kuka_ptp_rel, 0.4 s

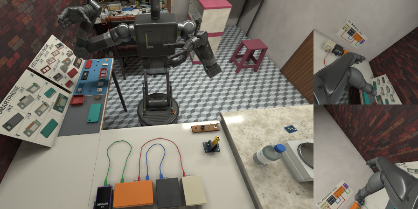R joints 46 70 34 144 56 -101 111, 308 -384 515, 94 32 -13, 34 -90 27, 96, tips 15 -12 123, 21 106 124, 4 106 125, -13 107 122, -28 104 102. L joints 51 31 -17 133 56 -67 108, 417 44 401, 10 -99 -7, -99 -10 2, 96, tips 15 12 123, 21 -106 124, 4 -106 125, -13 -107 122, -28 -104 102. Torso joints 306. Base. Camera 1042 -23 798, -61 1 -79, 4 100 -2

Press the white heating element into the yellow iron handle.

L: GRIP(74.3)
L: SET_index({index_x -5.5, index_y 0.0, index_z 0.0})
L: SET_middle({middle_x 1.0, middle_y 60.7, middle_z -35.7})
L: SET_ring({ring_x 2.1, ring_y 62.7, ring_z -25.7})
L: SET_little({little_x 5.1, little_y 49.5, little_z 0.2})
